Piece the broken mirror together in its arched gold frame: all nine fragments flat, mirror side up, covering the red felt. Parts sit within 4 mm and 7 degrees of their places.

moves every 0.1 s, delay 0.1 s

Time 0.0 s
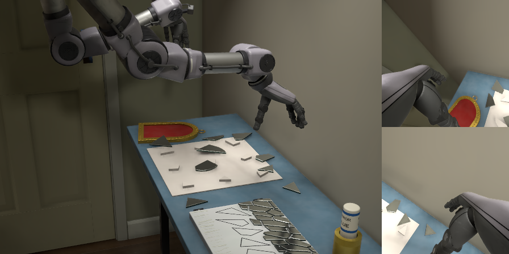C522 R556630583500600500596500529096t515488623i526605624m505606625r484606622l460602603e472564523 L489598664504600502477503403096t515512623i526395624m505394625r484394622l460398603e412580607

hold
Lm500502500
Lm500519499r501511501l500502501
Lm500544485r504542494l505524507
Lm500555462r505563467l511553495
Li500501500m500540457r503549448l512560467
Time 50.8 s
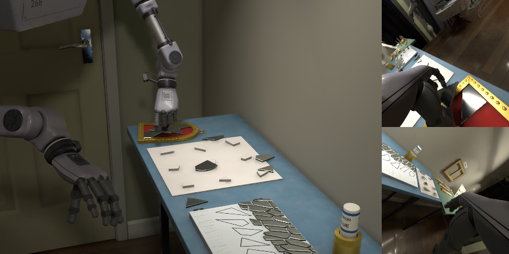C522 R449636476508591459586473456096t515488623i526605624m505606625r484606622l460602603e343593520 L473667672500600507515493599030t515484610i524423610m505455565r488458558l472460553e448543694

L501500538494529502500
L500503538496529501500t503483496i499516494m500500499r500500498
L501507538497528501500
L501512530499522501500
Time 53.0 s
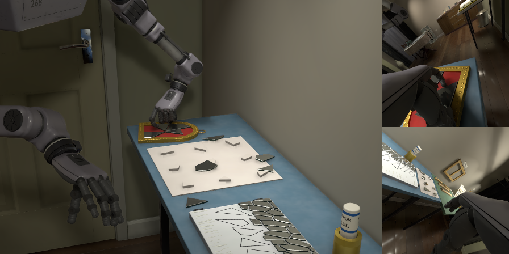C522 R449636476508591459586473456096t515488623i526605624m505606625r484606622l460602603e343593520 L473676693498600501563501577030t515484610i524423611m505455564r488458556l472460552e448567683

Lt500500501i500500501
L500499500
L500498500
L500497500
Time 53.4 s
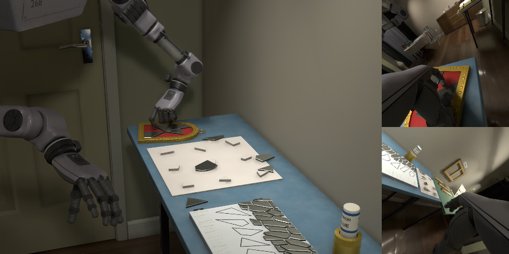C522 R449636476508591459586473456096t515488623i526605624m505606625r484606622l460602603e343593520 L473676693499600500563501577030t515484610i524423611m505455564r488458556l472460552e448566684

L500493500t500501500i500499500m500501504r500501504l500501503
L500488498t500501499m500500506r500502506l500501504
L503484486500499500500m500500506r500502506l500501505
L506483473500497500500t500501500m500500506r500501505l500501504
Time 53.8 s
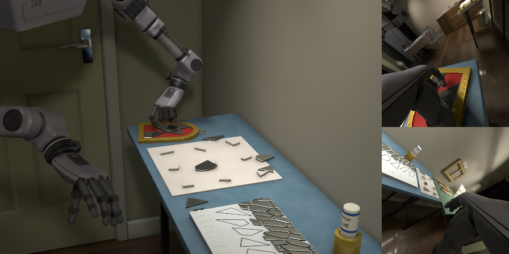C522 R449636476508591459586473456096t515488623i526605624m505606625r484606622l460602603e343593520 L473672692499600500563500577031t515485610i524422611m505456568r489460561l473461555e448560688

L507485459500496500500t500501500r500500504l500501503
L508489450499495500500m500501503l500501502
L509494446499495500500
L510496446499495500500m500500501l500500501
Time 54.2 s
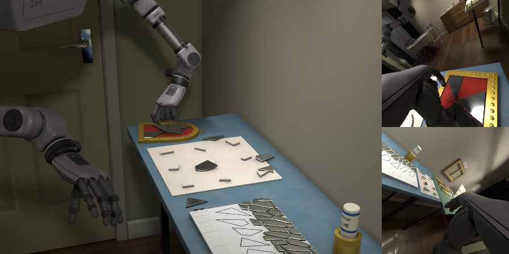C522 R449636476508591459586473456096t515488623i526605624m505606625r484606622l460602603e343593520 L476667677499600500559500580031t515485610i524422611m505456573r489460565l473463559e449553691

L510498446499495499500
L510500446499495499500
L510501447500495500500
L510501445500495500500
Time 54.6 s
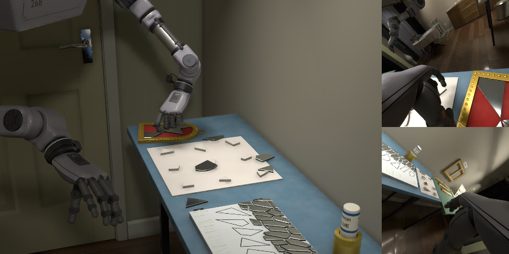C522 R449636476508591459586473456096t515488623i526605624m505606625r484606622l460602603e343593520 L480666654500600500553500585032t515486610i524422611m505456574r489460566l473463559e445557689

L510501446500495500500
L510501446499494500500
L510501445499494500500
L510501447500495499500
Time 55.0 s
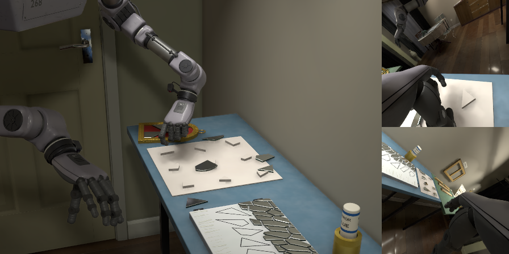C522 R449636476508591459586473456096t515488623i526605624m505606625r484606622l460602603e343593520 L485666628499600500545501589032t515486610i524422611m505456574r489460566l473462559e437578675

L510501448500495499500
L510501447500495500500
L510502445500495500500
L510502446500495500500
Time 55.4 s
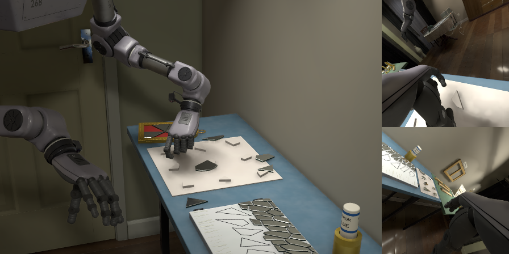C522 R449636476508591459586473456096t515488623i526605624m505606625r484606622l460602603e343593521 L489667605500600500539500592032t515486610i524422611m505456574r489460566l473462559e432594654

L510503447500495500500
L510504446500495500500
L509505446500495500500
L510507446500495500500
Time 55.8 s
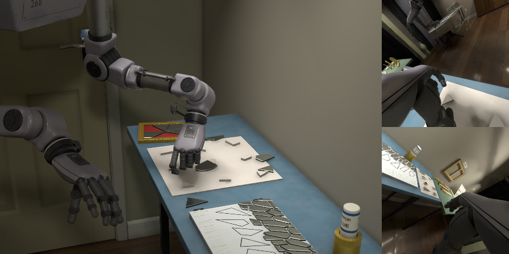C522 R449636476508591459586473456096t515488623i526605624m505606625r484606622l460602603e343593521 L493668583499600500532501595032t515486610i524422611m505456574r489460566l473462559e431603628

L509512450500496500500
L508516455500496499500
L505518470500497499500
L503519485
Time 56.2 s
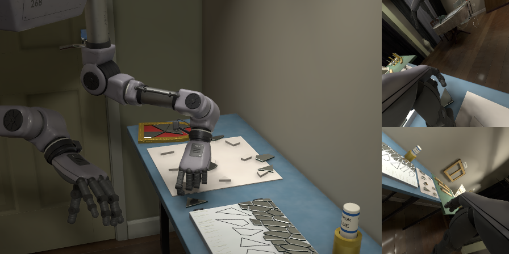C522 R449636476508591459586473456096t515488623i526605624m505606625r484606622l460602603e343593520 L497674562499600500526501597032t515486610i524422611m505456574r489460566l473462559e434605609

L502514496
L500509499
hold
hold
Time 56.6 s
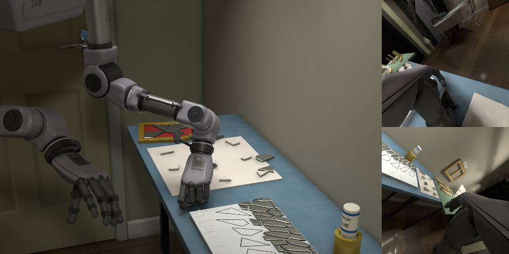C522 R449636476508591459586473456096t515488623i526605624m505606625r484606622l460602603e343593520 L497679560500600500525500597032t515486610i524422611m505456574r489460566l473462559e435605607

Li500499500
hold
L501500500t500498498i500501498
Lt500495498i499505498
L501500500t500495499
Lt500496500i499505500
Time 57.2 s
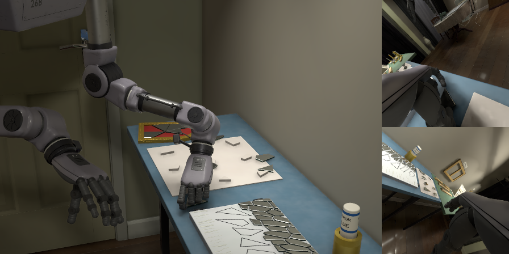C522 R449636476508591459586473456096t515488623i526605624m505606625r484606622l460602603e343593520 L497679560500600500525501597027t515483608i524424610m505456574r489460566l473462559e436605607

Lt501496499i500503499
L500501500t501495499i500504499m500500498r500500499l500500499
Lt501494499i500504499m500500497r500500498l500500498
hold
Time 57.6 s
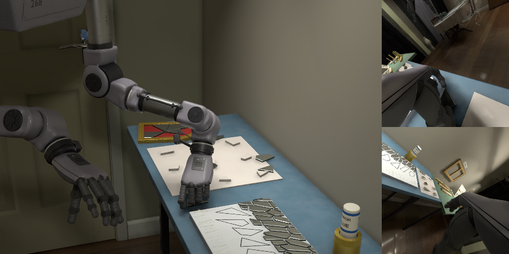C522 R449636476508591459586473456096t515488623i526605624m505606625r484606622l460602603e343593520 L497679560500600499525501597026t515482608i523425609m505456573r489460565l473462559e436605607

Lm500500498r500500498l500499498
L500498500
L499493501500499500500t501493499i500506499m500500498r500499498l500499498
L498485506500494500500
